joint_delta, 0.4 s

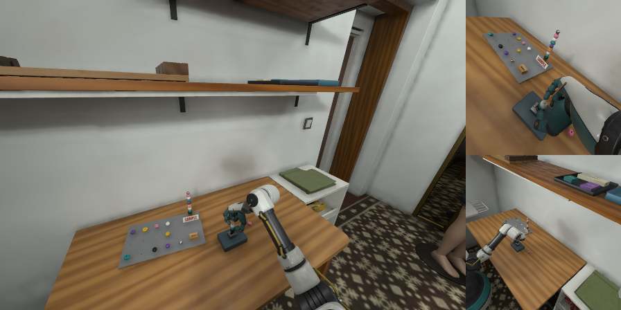R joints 30 29 98 53 -89 -5, 541 -296 77, -9 24 -97, 94 35 0, 15, tips 17 25 108, 18 67 108, 7 44 68, -10 41 61, -21 40 55. Torso joints 313. Base. Camera 105 -48 628, 80 -44 -40, -47 -88 3

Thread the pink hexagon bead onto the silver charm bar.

R505505489505502494501t499500499i499502500m500500506r500499504l500498503 B500500500
